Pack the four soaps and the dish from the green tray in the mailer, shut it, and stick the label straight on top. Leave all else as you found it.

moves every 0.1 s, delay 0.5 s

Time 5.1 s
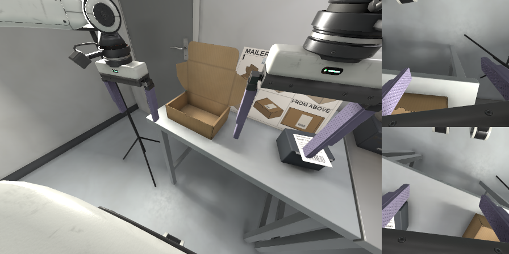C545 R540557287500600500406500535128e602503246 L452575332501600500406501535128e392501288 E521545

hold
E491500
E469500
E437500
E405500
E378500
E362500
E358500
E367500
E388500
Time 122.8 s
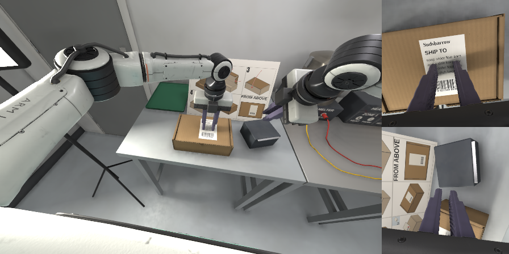C549 R568582328506588547488547413014e623535251 L518609336500600501599500487029e449532306 E509549

L500509495
L500509499
L500507500
hold
hold
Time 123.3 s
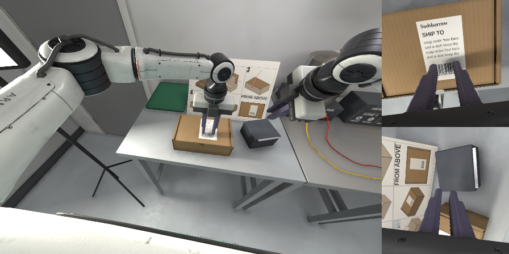C549 R569581329506588546488547412014e623535251 L516608327500600501599500487029e445529306 E509549

hold
hold
R491509502496500501540 L499491500500500500531
R481519502491500501540 L498477500
R474526502488501501540 L489469502
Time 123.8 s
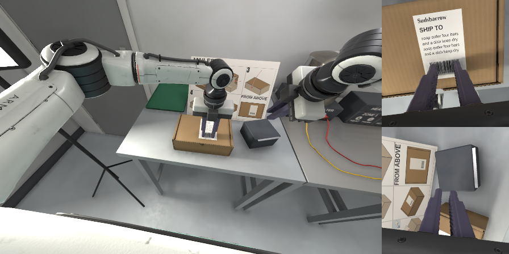C549 R569581329506588547488547412014e623535251 L516610326500600501599500487029e445530306 E509549

R470529502486501502540 L476470502e477481498
R469532502485501502540e473505531 L463477503
R472533502486501502536 L454484504
R481536502492501501500 L451487505
R490540501497500501500 L451488505
R495540500 L451488504e458495488
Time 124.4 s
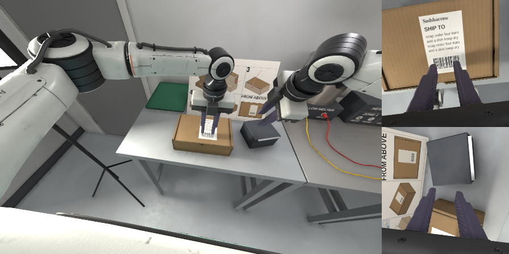C549 R560590329504594533487534407054e614537263 L513600327500600501599500487049e438524305 E509549

R495536501 L451488504e461494486
R487522502 L450488504e462497484
R479508503 L450488504499500501500e464500483
R471501504 L450487505e466500481
R465499506 L450488505e468500480
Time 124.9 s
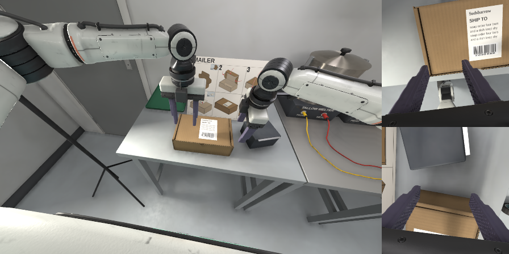C549 R550610330502599516485516402090e606545271 L487591329501600501599499487060e414521301 E509549

R461499506 L450488504e470501479
R460500506 L450488504e473502479
R462500506 L451488504e476502479
R462500506 L453488505e479502480
R463499505 L462491504
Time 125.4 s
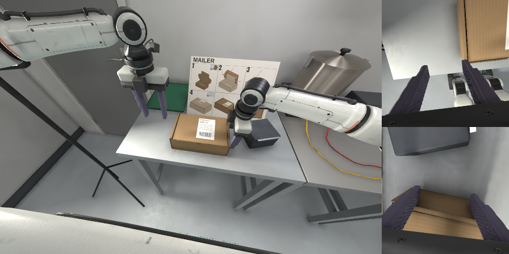C549 R541619331502599517485517403090e599548275 L463585331500600501599500487060e397520293 E509549

R465499505 L474494502
R471499505 L487497501
R480499503 L496499501
R497495499
R514487495501500500500
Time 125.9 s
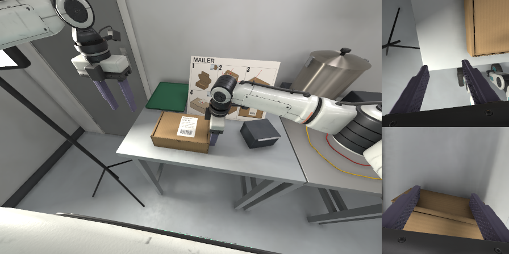C549 R521618335502599516485517403090e582549283 L435578334500600500599500487060e382521281 E509549

R524474490503500500500
R525464485504500500500e532480493
R525458482504500499500
R524455481504500499500
R524454481505500499500
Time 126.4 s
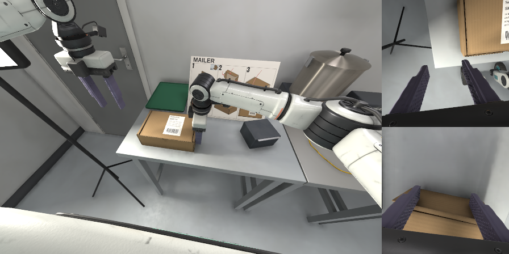C549 R509617336502599517485517403090e572549286 L428576334500600500599500487060e380522278 E509549

R523456482504500499500
R518465486503501499500
R513476490502501499500
R507488495501500499500
hold
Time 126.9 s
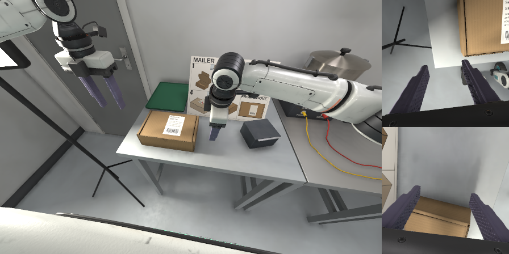C549 R523595327503597526485526404090e591537280 L428576334500600500599500487060e380522278 E509549

R500500500
hold
hold
hold
hold
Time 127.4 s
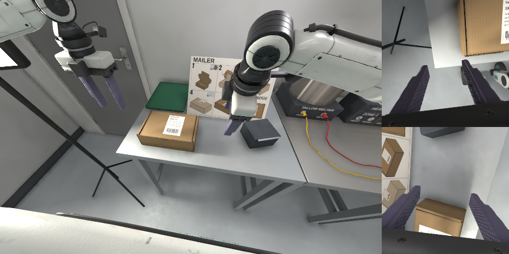C549 R530581321504595531485531406090e597532277 L428576334500600500599500487060e380522278 E509549

hold
hold
hold
hold
hold
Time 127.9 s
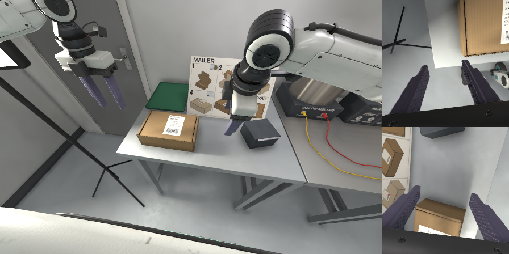C549 R530581321504595531485531406090e597531277 L428576334500600500599500487060e380522278 E509549

hold
hold
hold
hold
hold
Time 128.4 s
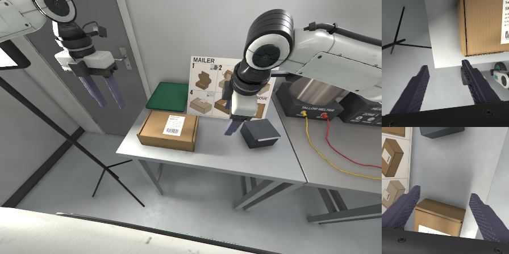C549 R530581321504595531485531406090e597531277 L428576334500600500599500487060e380522278 E509549

done
